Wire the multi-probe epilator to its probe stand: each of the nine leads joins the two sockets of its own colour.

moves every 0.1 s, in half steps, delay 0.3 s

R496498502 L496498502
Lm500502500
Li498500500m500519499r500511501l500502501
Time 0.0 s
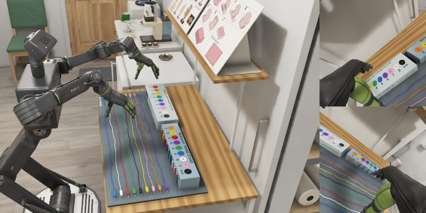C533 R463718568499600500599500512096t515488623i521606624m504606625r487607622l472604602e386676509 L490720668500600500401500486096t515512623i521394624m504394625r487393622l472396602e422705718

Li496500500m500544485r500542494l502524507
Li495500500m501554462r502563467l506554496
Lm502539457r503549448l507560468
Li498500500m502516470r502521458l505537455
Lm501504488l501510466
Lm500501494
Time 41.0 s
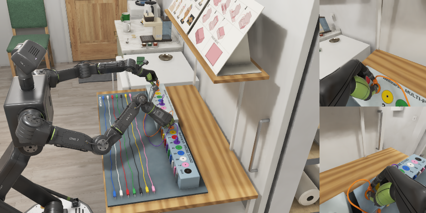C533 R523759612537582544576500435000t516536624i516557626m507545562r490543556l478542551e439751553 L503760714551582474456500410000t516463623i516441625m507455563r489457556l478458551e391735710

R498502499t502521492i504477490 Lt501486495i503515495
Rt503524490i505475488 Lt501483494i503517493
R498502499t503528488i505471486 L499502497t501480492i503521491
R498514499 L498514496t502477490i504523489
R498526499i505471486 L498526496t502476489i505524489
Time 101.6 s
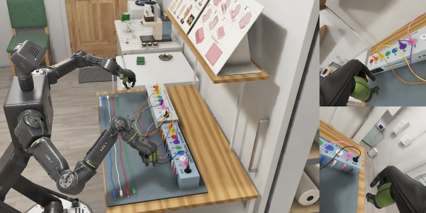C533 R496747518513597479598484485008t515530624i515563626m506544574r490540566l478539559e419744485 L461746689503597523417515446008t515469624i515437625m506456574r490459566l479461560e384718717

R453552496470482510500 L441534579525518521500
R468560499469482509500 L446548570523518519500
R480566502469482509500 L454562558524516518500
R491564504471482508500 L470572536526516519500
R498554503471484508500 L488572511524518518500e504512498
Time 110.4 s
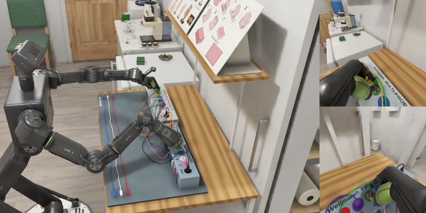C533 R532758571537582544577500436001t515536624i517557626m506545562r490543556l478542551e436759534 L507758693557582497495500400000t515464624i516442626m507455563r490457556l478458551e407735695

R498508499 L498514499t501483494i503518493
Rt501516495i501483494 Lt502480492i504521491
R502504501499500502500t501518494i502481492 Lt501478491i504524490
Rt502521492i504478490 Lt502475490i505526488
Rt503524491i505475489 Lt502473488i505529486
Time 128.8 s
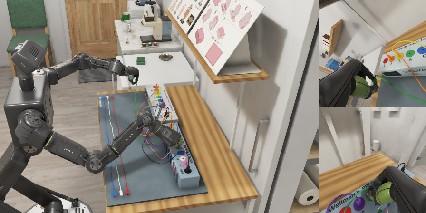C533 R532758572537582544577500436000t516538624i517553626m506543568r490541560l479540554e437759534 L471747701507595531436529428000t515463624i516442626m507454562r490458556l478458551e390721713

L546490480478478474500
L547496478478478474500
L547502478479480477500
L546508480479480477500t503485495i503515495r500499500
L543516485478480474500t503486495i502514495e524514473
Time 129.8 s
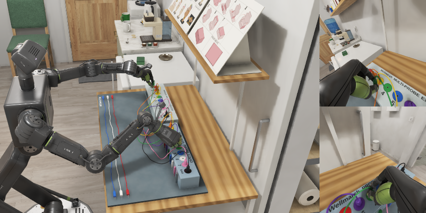C533 R532758572537582544577500436000t516538624i517553626m506543568r490541560l479540554e436759534 L498746691543590502480512403000t516463624i516442626m507454562r490457556l478458551e406727699

L500508500493492493500
L498500499
hold
hold
L508506503
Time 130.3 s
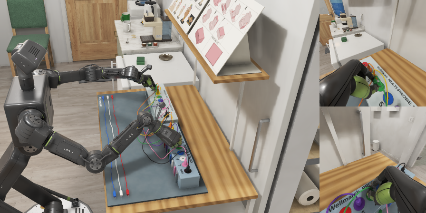C533 R532758572537582544577500436000t516538624i517553626m506543568r490541560l479540554e436759534 L501753691557582497495500400000t516463624i516442626m507454562r490457556l478458551e405733698

L518516505
L521516504
L517510503
L510508504499500497500
L503508499
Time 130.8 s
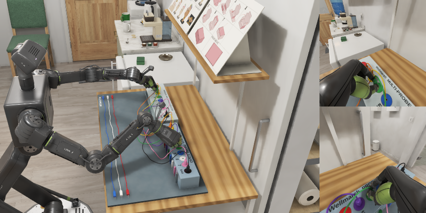C533 R532758572537582544577500436000t516538624i517553626m506543568r490541560l479540554e436759534 L505756692557582497495500400000t516463624i516442626m507454562r490457556l478458551e407734696

L498508499
L498510499
L498512499
L497512498t501487496i503515495
L497508498
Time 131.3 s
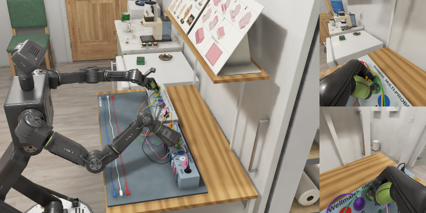C533 R532758572537582544577500436000t516538624i517553626m506543568r490541560l479540554e436759534 L506759693558582497495500400000t516463624i516442626m507454562r490457556l478458551e407736695

Lt501485495i503517494
Lt501482493i502519492
Lt502479492i503522491
Lt502476490i505524489
L497506498t503473488i506528487
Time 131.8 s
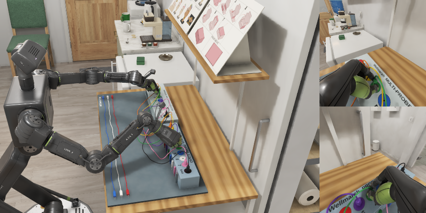C533 R532758572537582544577500436000t516538624i517553626m506543568r490541560l479540554e436759534 L506761693558582497495500400000t516464625i517442626m507454562r490457556l478458551e406737695

L498520496t503471487i506529486
L498526496e502506497
L498522496
hold
hold
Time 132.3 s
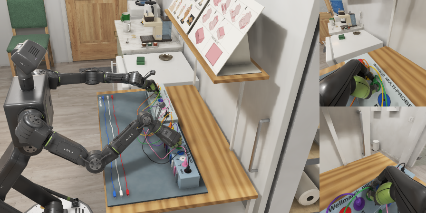C533 R532758572537582544577500436000t516538624i517553626m506543568r490541560l479540554e436759534 L506763693558581497495500400000t516463624i516443626m507455562r490457556l478458551e406737695

L497508498t502473488i505527487m500501501
L497502498t501483493i503518492m500500503r500502502l501501502
Lt499497498i500504498m500503507r500501504l500501503
L497500498t499504500i500497500m499500507r500502505l500502504
L497490498i500496500m500500505r500501504l500501503
L499476497t499503500m500500502
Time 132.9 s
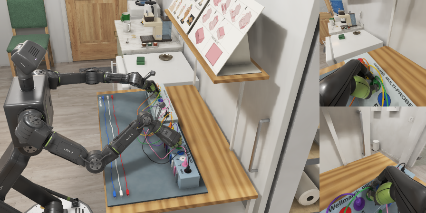C533 R532758572537582544577500436000t516538624i517553626m506543568r490541560l479540554e436759534 L506763693558581497495500400000t516464624i516442625m507456566r490459558l478459553e406737695

L501466498m500500502r500500502l501500502
L500468500t499500500m500500502r500500502
L498480499i499500500m500500502r500500502l500500502
Lt500499500m500500502r500500502l500500502
Li500501500r500500502
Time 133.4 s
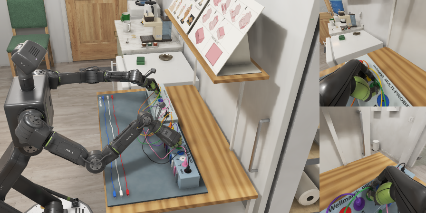C533 R532758572537582544577500436000t516538624i517553626m506543568r490541560l479540554e436759534 L507758693557582497495500400006t515468624i516439625m506456572r490460563l479460557e407735695

Lm500500501
Lt500496500i500505500
Li500505500
Lt500496500i500505500
Lt500496500i500505500
Lt500496500i501505500
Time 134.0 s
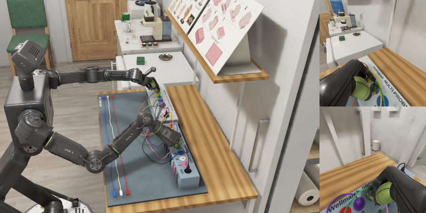C533 R532758572537582544577500436000t516538624i517553626m506543568r490541560l479540554e436759534 L507757693557582497495500400001t515465624i516441626m507456574r490460566l478460559e407734695

Lt501500500i500502499
Lt500494499i501507498m500500499r500500499
Li501508498m500500497r500500497l501500498
L497500498t500493498
L498512499i501508498m500500497r500500497l500500498
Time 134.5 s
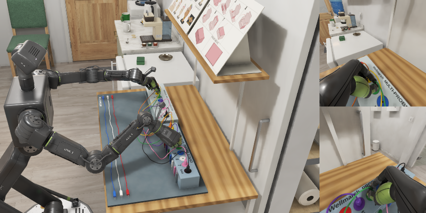C533 R532758572537582544577500436000t516538624i517553626m506543568r490541560l479540554e436759534 L507757693558582497495500400000t515463625i516445626m507456574r490460566l478460559e407734695

L498524499t500492498i501509498m500500497r500500497l500500498
L497516498t500492498m500500497l500500498
L497508498r499499498l500499498
hold
hold
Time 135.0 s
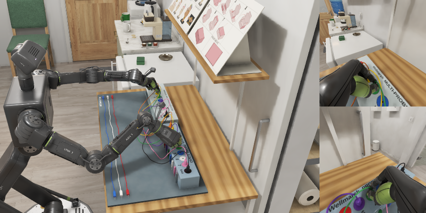C533 R532758572537582544577500436000t516538624i517553626m506543568r490541560l479540554e436759534 L507758693559581497495500400000t516463625i516447626m507456568r491460561l479460556e407735695

R495502497t499504499i500494498 L497506498t499493498i501506498
Rt499500499i500500499m500500503r500500502l500500502 L497504498t499498498i500500499m500500503r500500502l500500502
R495500497t499495500i499507499m500500506r499500504l501498503 Lt499504499i499493500m500500506
R493498496t499493500i498513500m500500506l501498503 L497500498501500503500t499506499i498487501r500500502l501502504
R491492492497498501500i498511499r500500502l500499502 L492494497502502504500t499506500i498485500r500500502
R490480489494496501500i499506499r500500502 L487484499504506505500i498485499r500500502l501501503
R485462483488492504500i500500499l500500501 L478464501508510510500t500501500i500497497m500500501r500500502
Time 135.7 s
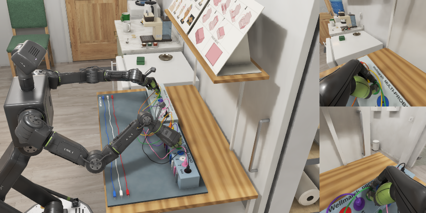C533 R532758572537582544577500436000t516535624i516556626m506543572r490541563l479539557e436759534 L507758693558582497495500400000t516465624i516446626m507456572r490459562l478459556e407735695

R476448478481490504500i500499500l500501501 L468450501514516516500i500502499r500500502e495466516
R465446469475486506500r500499501 L455446504519520519500e487464525
R456452461472484506500 L444452507519522522500i500503500r500501501e478468531
R449464453471484508500 L434464510518522523500
R443476452471484508500 L430474513518524523500i500501500
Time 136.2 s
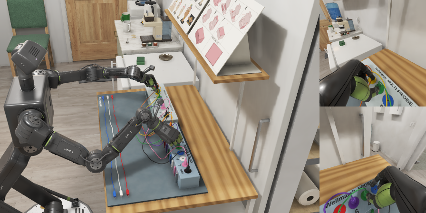C533 R528752568533586538580496440008t515531624i515563625m506543574r490541565l478539559e438755531 L502752693551586498487505401009t515470624i515435625m507456574r490459565l479461560e406731698

R438486452471484508500 L429486514520524525500
R438492452471484508500 L428492516519524522500
R438498452471484508500 L427496515519522522500
R438500452471484508500e480496445 L427498515518522523500
R441502451473484509500 L428500516520524525500
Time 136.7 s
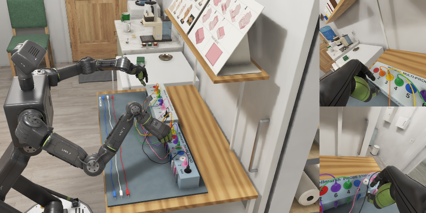C533 R513744554522596516589487456008t515530624i515563625m507543574r490540566l478539559e437752517 L483744696530595507462519410008t515470624i515437626m507456574r490460566l479461560e394725710

R441504451473484509500 L427504518520524525500
R442508449472484506500 L429508519518522523500e450488527
R443512448471484508500 L429510522519522522500
R446514447471484508500 L431514523519522522500
R447518445471484508500 L432520525518522523500
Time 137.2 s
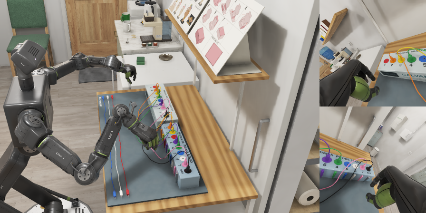C533 R498745541515599495595484472008t515530624i515563625m507543574r490540566l478539559e432751506 L464744701514597519441523423008t515470624i515437626m507456574r490460566l479461560e384723717

R450522445473484509500 L436522526518524523500
R454526445473484509500 L438528527518524523500
R458534447472484506500 L441536526519522522500
R459544453472484506500 L447544523519522522500
R469556464471484508500 L460558515520524525500
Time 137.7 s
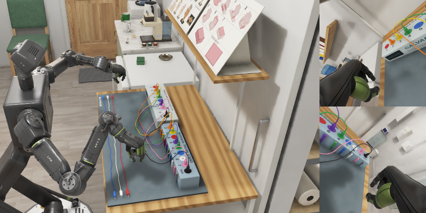C533 R482750524511594468599486493008t515530624i515563625m507543574r490540566l478539559e417750486 L444750709498593537419520444008t515470624i515437626m507456574r490460566l479461560e364722725

R479566477471484508500 L473566509520524525500
R489568491471484508500 L489566502519522522500
R496560500472484506500 L497556498518522521500
R499546502478488505500 L499544497517520518500
R499530502483490504500 L499530497513514513500
